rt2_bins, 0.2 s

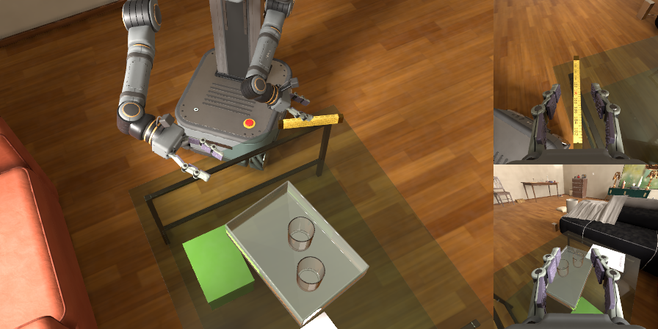R 675 214 403, 15 96 -24, 99 -15 0, 56. L 193 345 86, -33 71 -62, 90 43 0, 56. Camera 1210 526 1387, -49 -20 -85, -33 94 -3

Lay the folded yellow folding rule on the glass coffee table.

0 128 128 128 128 128 128 121 127 131 119 129 129 128 144
